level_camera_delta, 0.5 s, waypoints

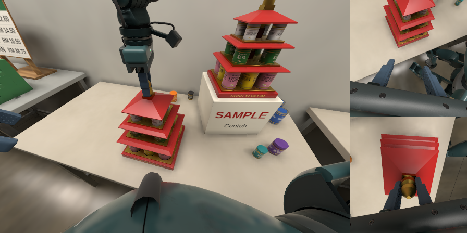R -84 185 312, 0 100 0, 2 0 -100, 29. L -271 144 119, 38 87 32, 64 0 -77, 60. Base. Head -10 44. Camera 1200, 0 69 72, 100 0 0

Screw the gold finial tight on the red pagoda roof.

R501499500500499500513 L500500500 B500500500
